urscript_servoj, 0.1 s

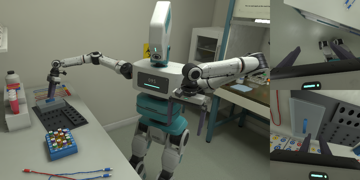R joints 45 101 -61 56 -64 66 -35, 318 -784 115, 33 -6 -94, 20 98 1, 34. L joints -15 128 36 119 -50 85 -136, 342 278 280, 0 0 -100, 0 -100 0, 128. Torso joints 337. Base. Camera 1074 496 781, -76 -50 -41, -56 83 2
servoj([0.7930, 1.7548, -1.0623, 0.9778, -1.1097, 1.1445, -0.6142]) # right
rq_move(187) # right
servoj([-0.2581, 2.2402, 0.6229, 2.0795, -0.8748, 1.4828, -2.3649]) # left
rq_move(0) # left
set_torso([0.337])
set_base([0.000, 0.000, 0.0000])

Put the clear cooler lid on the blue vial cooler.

servoj([0.7844, 1.6990, -1.0614, 0.8025, -1.0989, 1.1570, -0.6634]) # right
set_base([0.000, 0.000, 0.0003])
